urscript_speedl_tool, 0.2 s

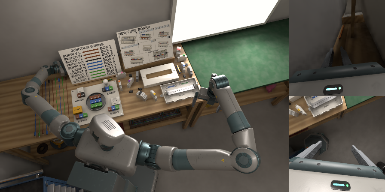R 318 1056 479, 0 100 0, 96 0 -27, 128. L -610 1375 1031, 77 42 49, 52 5 -86, 29. Base. Camera 1408, -3 88 47, 100 3 0

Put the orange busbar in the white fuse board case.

speedl(in_tool([0.000, 0.002, 0.000, 0.00, 0.00, 0.00]), a=5) # right
rq_move(0) # right
speedl(in_tool([0.025, 0.022, 0.106, 0.03, 0.22, 0.01]), a=5) # left
rq_move(197) # left
set_base([0.000, 0.000, 0.00])
